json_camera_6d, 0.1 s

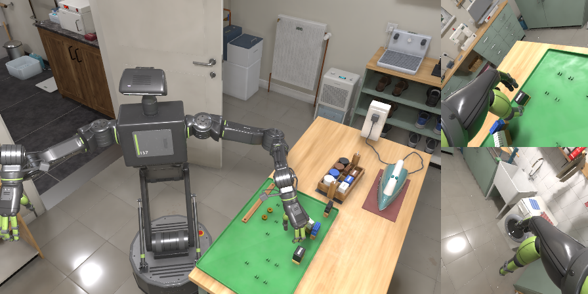R -632 242 1121, -1 77 64, -4 64 -77, 96, tips 15 -12 123, 21 106 124, 4 106 125, -13 107 122, -28 104 102. L 268 329 1329, -1 77 63, -49 -56 67, 44, tips 15 -17 124, 24 -77 126, 6 -76 126, -10 -40 66, -22 -39 59. Base. Camera 1256, 0 -77 -64
{"right": {"position": [-0.632, 0.242, 1.121], "rotation": [0.999, 0.031, -0.029, -0.042, 0.638, -0.769], "gripper": 0.096, "thumb": [0.015, -0.012, 0.123], "index": [0.021, 0.106, 0.124], "middle": [0.004, 0.106, 0.125], "ring": [-0.013, 0.107, 0.122], "little": [-0.028, 0.104, 0.102]}, "left": {"position": [0.268, 0.329, 1.329], "rotation": [-0.870, 0.303, -0.388, -0.493, -0.555, 0.670], "gripper": 0.044, "thumb": [0.015, -0.017, 0.124], "index": [0.024, -0.077, 0.126], "middle": [0.006, -0.076, 0.126], "ring": [-0.010, -0.040, 0.066], "little": [-0.022, -0.039, 0.059]}, "base": [0.000, 0.000, 0.000]}

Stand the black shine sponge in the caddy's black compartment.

{"right": {"position": [-0.632, 0.242, 1.121], "rotation": [0.999, 0.032, -0.028, -0.042, 0.638, -0.769], "gripper": 0.096, "thumb": [0.015, -0.012, 0.123], "index": [0.021, 0.106, 0.124], "middle": [0.004, 0.106, 0.125], "ring": [-0.013, 0.107, 0.122], "little": [-0.028, 0.104, 0.102]}, "left": {"position": [0.281, 0.344, 1.336], "rotation": [-0.793, 0.379, -0.478, -0.610, -0.507, 0.610], "gripper": 0.037, "thumb": [0.015, -0.021, 0.124], "index": [0.024, -0.074, 0.125], "middle": [0.006, -0.074, 0.125], "ring": [-0.010, -0.040, 0.065], "little": [-0.021, -0.039, 0.060]}, "base": [0.000, 0.000, 0.000]}
